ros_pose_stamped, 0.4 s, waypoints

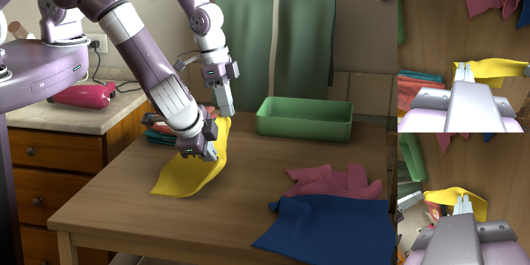R 549 -119 916, 16 65 -74, 11 -76 -64, 3. L 541 76 951, 24 -1 -97, -5 -100 0, 3. Base. Camera 850 -1221 1383, -26 90 -34, 96 28 -1
right_pose: {position: {x: 0.5487, y: -0.1188, z: 0.9162}, orientation: {x: -0.934, y: -0.025, z: -0.092, w: 0.345}}
right_gripper: {position: 0.0026}
left_pose: {position: {x: 0.5409, y: 0.0762, z: 0.9505}, orientation: {x: 0.992, y: -0.026, z: 0.121, w: 0.003}}
left_gripper: {position: 0.0029}
base: {forward: 0.0000, left: 0.0000, turn_left: 0.000}

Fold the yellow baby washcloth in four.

right_pose: {position: {x: 0.5295, y: -0.1201, z: 0.9088}, orientation: {x: -0.934, y: -0.025, z: -0.092, w: 0.345}}
right_gripper: {position: 0.0000}
left_pose: {position: {x: 0.5154, y: 0.0769, z: 0.9334}, orientation: {x: 0.992, y: -0.026, z: 0.121, w: 0.003}}
left_gripper: {position: 0.0000}
